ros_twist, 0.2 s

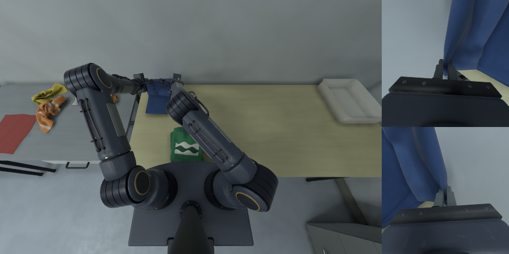R 738 104 182, 83 12 -55, 56 -18 81, 7. L 737 307 183, 83 -8 -56, -56 -12 -82, 9. Base. Head 0 62. Camera 39 2 813, 47 0 -88, 0 -100 0

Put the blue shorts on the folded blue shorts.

right_twist: {linear: {x: -0.060, y: 0.001, z: -0.055}, angular: {x: -0.03, y: 0.06, z: 0.05}}
right_gripper: {position: 0.005}
left_twist: {linear: {x: -0.059, y: 0.001, z: -0.055}, angular: {x: 0.02, y: 0.06, z: -0.02}}
left_gripper: {position: 0.006}
cmd_vel: {linear: {x: 0.000, y: 0.000}, angular: {z: 0.00}}
head: {pan: 0.00, tilt: 0.00}
